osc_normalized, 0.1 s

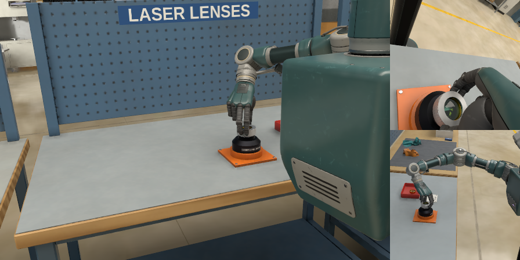R 576 -167 95, -1 -2 -100, -64 77 -1, 52, tips 14 13 124, 24 80 125, 7 80 125, -10 40 59, -21 41 53. Base. Camera -269 458 432, 84 -44 -31, -48 -88 -4

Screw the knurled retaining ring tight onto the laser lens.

[0.000, 0.000, 0.000, -0.002, -0.006, -0.316, 0.23, 0.000, 0.000, 0.000, 0.000, 0.000, 0.000, 0.000, 0.000, 0.000, 0.000, 0.000, 0.000, 0.000, 0.000, 0.000, 0.000, 0.000, 0.000]
